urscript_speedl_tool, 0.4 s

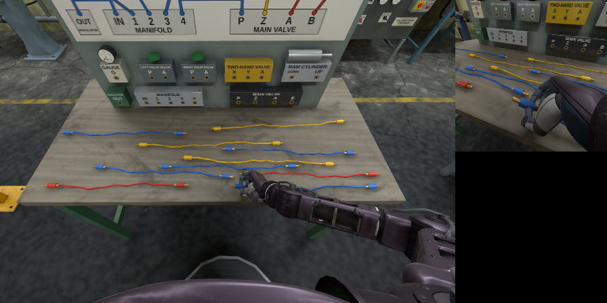R 39 611 270, -59 81 1, 1 0 100, 3, tips 15 27 90, 15 49 92, 5 37 54, -8 34 49, -18 34 44. Base. Head 2 56. Camera 1445, 0 83 56, 100 0 0

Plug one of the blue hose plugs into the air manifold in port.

speedl(in_tool([0.210, -0.002, -0.077, 0.40, 0.39, 0.06]), a=5)
rq_move(255)
set_thumb([0.002, 0.016, -0.016])
set_index([0.003, -0.014, -0.017])
set_middle([0.000, 0.000, 0.000])
set_ring([0.000, 0.003, -0.003])
set_little([0.000, 0.000, 0.000])
set_base([0.000, 0.000, 0.000])
set_head([0.00, 0.00])
